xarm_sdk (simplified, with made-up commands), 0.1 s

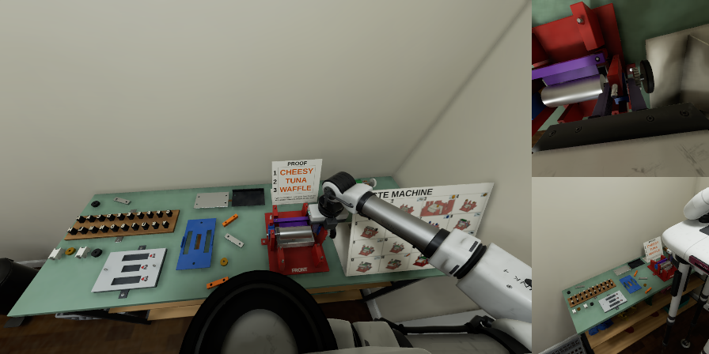R 526 -217 84, 1 -1 -100, 1 -100 1, 27. Base. Camera 249 -6 657, 68 -5 -73, -8 -100 0
arm.set_servo_cartesian([525.5, -217.1, 83.8, 179.5, -0.3, 0.3])
arm.set_gripper_position(206)
base.move(0.0, 0.0, 0.0)

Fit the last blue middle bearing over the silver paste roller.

arm.set_servo_cartesian([525.5, -217.1, 92.3, 179.5, -0.4, 0.3])
arm.set_gripper_position(276)
base.move(0.1, 0.0, 0.0)
